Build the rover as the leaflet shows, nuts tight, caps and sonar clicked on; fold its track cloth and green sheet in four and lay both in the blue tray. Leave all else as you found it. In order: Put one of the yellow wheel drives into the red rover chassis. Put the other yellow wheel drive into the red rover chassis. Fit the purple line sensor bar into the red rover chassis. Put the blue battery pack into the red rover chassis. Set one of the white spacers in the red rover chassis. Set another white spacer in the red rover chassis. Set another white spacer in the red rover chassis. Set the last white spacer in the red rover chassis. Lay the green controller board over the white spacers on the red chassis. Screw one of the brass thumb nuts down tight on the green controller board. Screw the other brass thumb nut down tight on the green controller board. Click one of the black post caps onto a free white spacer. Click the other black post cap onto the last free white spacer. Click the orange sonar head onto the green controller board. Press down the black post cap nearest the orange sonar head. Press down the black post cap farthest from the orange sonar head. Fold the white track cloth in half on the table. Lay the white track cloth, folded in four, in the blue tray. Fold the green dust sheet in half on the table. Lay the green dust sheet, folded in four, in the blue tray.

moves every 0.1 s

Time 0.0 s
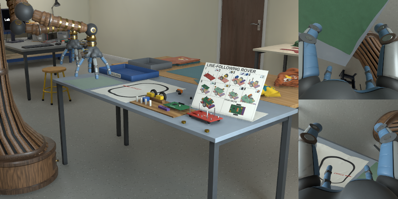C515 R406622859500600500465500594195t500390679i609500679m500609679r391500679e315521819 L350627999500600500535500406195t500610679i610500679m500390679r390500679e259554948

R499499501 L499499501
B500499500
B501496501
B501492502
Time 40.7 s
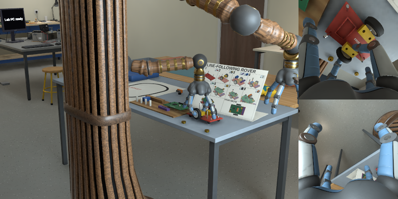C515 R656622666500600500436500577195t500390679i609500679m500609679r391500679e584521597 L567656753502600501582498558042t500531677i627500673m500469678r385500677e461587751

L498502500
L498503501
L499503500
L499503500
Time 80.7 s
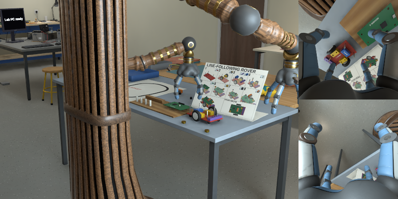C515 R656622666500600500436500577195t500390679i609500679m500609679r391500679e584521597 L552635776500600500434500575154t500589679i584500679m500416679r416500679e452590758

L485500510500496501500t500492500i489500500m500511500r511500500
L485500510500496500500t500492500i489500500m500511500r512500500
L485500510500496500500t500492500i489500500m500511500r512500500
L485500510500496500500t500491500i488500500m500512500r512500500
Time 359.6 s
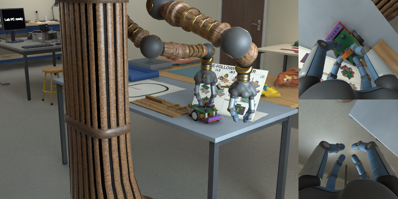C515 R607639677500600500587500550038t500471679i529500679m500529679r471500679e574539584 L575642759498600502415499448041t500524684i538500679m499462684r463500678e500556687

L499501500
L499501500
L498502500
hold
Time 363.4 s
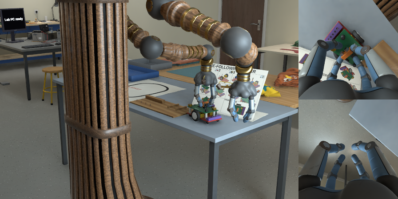C515 R607639677500600500587500550038t500471679i529500679m500529679r471500679e574539584 L575644759498600502415500448041t500523684i538500679m499463683r463500678e500557688

L499504500
Le502499501
L498504500
L498504500
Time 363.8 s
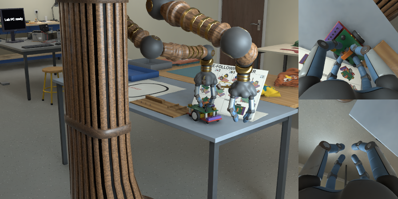C515 R607639677500600500587500550038t500471679i529500679m500529679r471500679e574539584 L575644759498600502415499448041t500523684i538500679m499463683r463500678e500557688

hold
hold
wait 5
L498502501
L498501501
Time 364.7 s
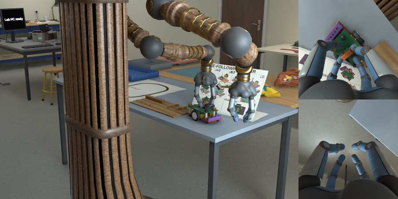C515 R607639677500600500587500550038t500471679i529500679m500529679r471500679e574539584 L575644759498600502415499448041t500523684i538500679m499462683r463500678e500557688

hold
L499500500
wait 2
Lt500504499m500494500
Lt500506500m500495500
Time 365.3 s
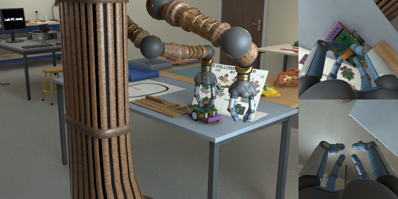C515 R607639677500600500587500550038t500471679i529500679m500529679r471500679e574539584 L575644759498600502415499448045t500525684i538500679m499460683r463500678e500557688

Lm500496499
Lt500506499m500496499
L498499500t500506499m501496499
Lt500506499m501496499
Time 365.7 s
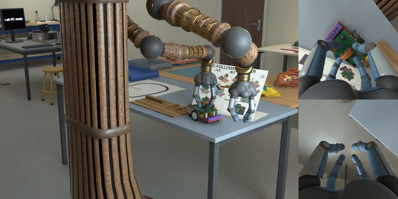C515 R607639677500600500587500550038t500471679i529500679m500529679r471500679e574539584 L575645759498600502415499448058t500533683i538500679m500455682r463500678e500557688

Lt500505499m501496499
Lt500505499m500496499
Lt500505498m500496499
Lt500502498m500498499
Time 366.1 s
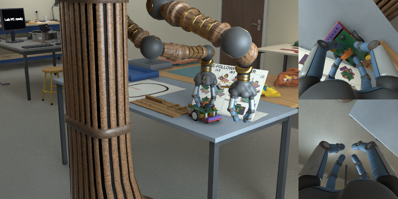C515 R607639677500600500587500550038t500471679i529500679m500529679r471500679e574539584 L575645759498600502415499448068t500539681i538500679m500451681r463500678e500557688

Lt500499497m500500498
hold
Lm500501499
L499497501
L499493501
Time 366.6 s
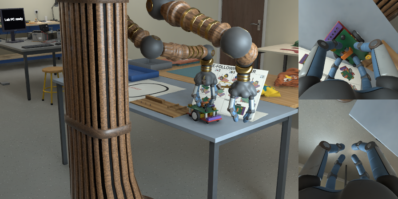C515 R607639677500600500587500550038t500471679i529500679m500529679r471500679e574539584 L575644759498600502415499448066t500538679i538500679m500452679r463500678e500557688

L499490500
L499488500499500499500
L500487502
L501488503499500499500
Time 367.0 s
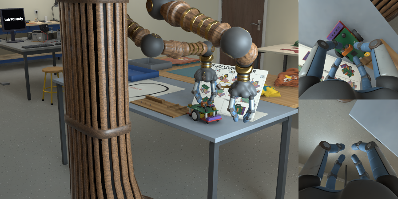C515 R607639677500600500587500550038t500471679i529500679m500529679r471500679e574539584 L575639759499600501415500448066t500538679i538500679m500452679r463500678e501555687

L502491503499499499500
L501494503
L500496501
L499498500
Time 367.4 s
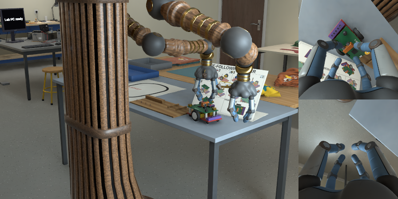C515 R607639677500600500587500550038t500471679i529500679m500529679r471500679e574539584 L576637760500600500415500447066t500538679i538500679m500452679r463500678e502553687

hold
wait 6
L499500500t500496500i496500500m500506499r504500500
L499501500t500490500i490500500m500512499r510500500
L498501500t500489500i489500500m500513499r511500500
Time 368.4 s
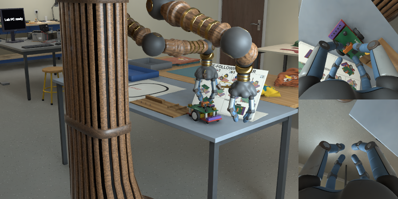C515 R607639677500600500587500550038t500471679i529500679m500529679r471500679e574539584 L576637760500600500415500447051t500531679i532500679m500460679r468500679e502554688

L498501500t500488500i488500500m500512500r511500500
L499501500t500488500i488500500m500511500r512500500
L499501500t500493500i489500500m500511500r511500500
L498501501t500495500i494500500m500512500r505500500
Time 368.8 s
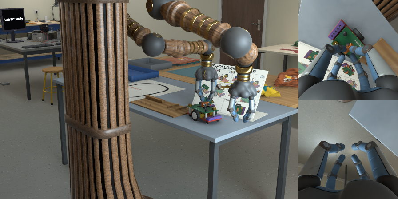C515 R607639677500600500587500550038t500471679i529500679m500529679r471500679e574539584 L576638760500600500415500447026t500518679i519500679m500473679r481500679e502554688

L498501500t500497500i496500500m500512500r504500500
L499501500t500497499i496500498m500502498r504500498e502497500
L499501500t500493496i489500494m500506495r512500494
L499501500t500500501i499500500m500504500r501500500
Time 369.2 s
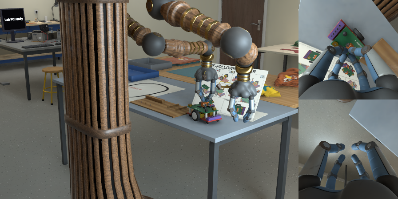C515 R607639677500600500587500550038t500471679i529500679m500529679r471500679e574539584 L576639760500600500415500447012t500513677i512500676m500481676r489500676e503553688

L499501500t500499500i497500499m500505500r502500499
hold
L499500500t500501500i503500501m500501501r497500501
Lt500502501r496500502
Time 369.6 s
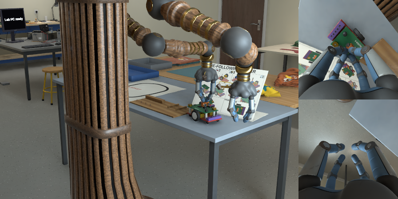C515 R607639677500600500587500550038t500471679i529500679m500529679r471500679e574539584 L576639760500600500415500447011t500515678i513500677m500484678r487500677e503554688

L498500501
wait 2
L499500500
L499501500
L499502500
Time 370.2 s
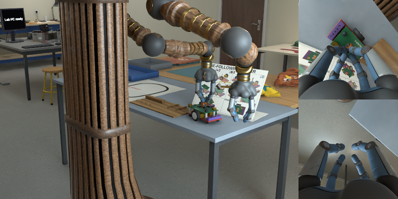C515 R607639677500600500587500550038t500471679i529500679m500529679r471500679e574539584 L576640760500600500415500447012t500516679i516500678m500484679r484500678e503554688

L499503500
L499504500
L499505500
hold
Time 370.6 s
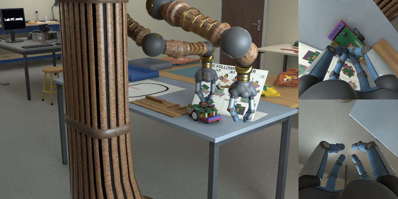C515 R607639677500600500587500550038t500471679i529500679m500529679r471500679e574539584 L576640760500600500415500447010t500515678i516500678m500486678r484500678e503554688

Lm501498501
hold
Lt500501501m501497502
hold
L498505500
Lt500502501m501497502
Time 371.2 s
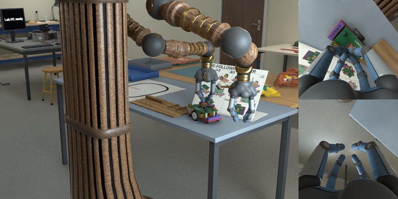C515 R607639677500600500587500550038t500471679i529500679m500529679r471500679e574539584 L576640760500600500415500447010t500515678i516500678m500485678r484500678e503554688

L498506500
Lt500503501m501496502
L498507500
hold
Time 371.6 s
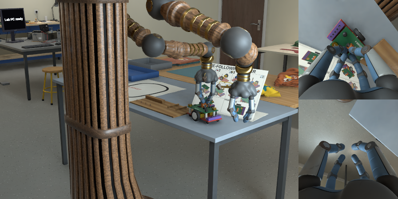C515 R607639677500600500587500550038t500471679i529500679m500529679r471500679e574539584 L576641760500600500415500447010t500515678i516500678m500485678r484500678e502555688

L498504500m501495503
Lt500503502
hold
Lt500504502m502494503
hold
hold
L498505500
L498506500t500504503m502493504
Lt500505503
L498507500
Lm502492504
L498508500
Lt500506503
Lm502491504
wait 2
Lt500507503
Lm503490504
hold
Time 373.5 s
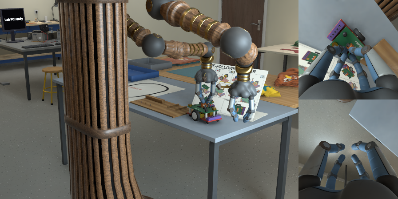C515 R607639677500600500587500550038t500471679i529500679m500529679r471500679e574539584 L576641760500600500415500447010t500515678i516500678m500485678r484500678e503555688

Lm503490505
Lt500507504m503490505
L498505500t500508504m503489505
L498503500
L498500500t500508504m503489505
L498498500
L498496500m501492504
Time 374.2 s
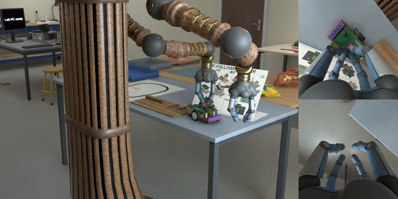C515 R607639677500600500587500550038t500471679i529500679m500529679r471500679e574539584 L576640760500600500415500447021t500520681i516500678m502480681r484500678e503555688

L498495499t500502501m500495502
L499496497t500496498m499502499
L499497493t500494497m498507496
L499498489m498508496
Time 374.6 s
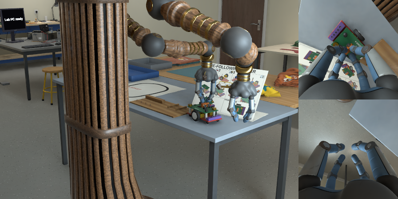C515 R607639677500600500587500550038t500471679i529500679m500529679r471500679e574539584 L576639759500600500415500447021t500519680i516500678m501478681r484500678e502554687

L499498486t500497499
L498498485
L496499485
L494501486m500501500e493496492
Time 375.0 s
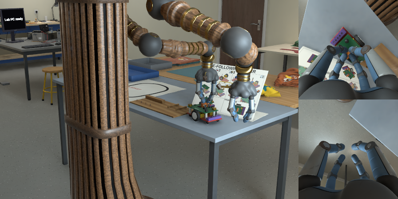C515 R607639677500600500587500550038t500471679i529500679m500529679r471500679e574539584 L576638752500600500415500447013t500516679i516500678m500483679r484500678e498553684

L493502485
L493504486
L492506488
L494509492
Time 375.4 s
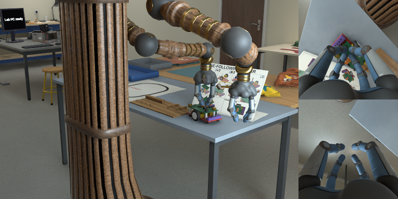C515 R607639677500600500587500550038t500471679i529500679m500529679r471500679e574539584 L573640746500600500415500447012t500516679i516500678m500484679r484500678e494553680

L497510496
L499510499
L499509499
hold
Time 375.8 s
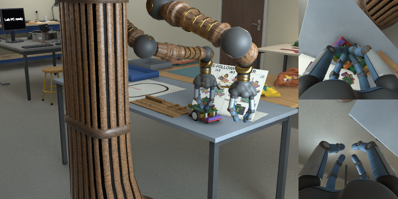C515 R607639677500600500587500550038t500471679i529500679m500529679r471500679e574539584 L573645745500600500415500447012t500516679i516500678m500484679r484500678e493555681

L498501500
hold
hold
L499500500
L499502500
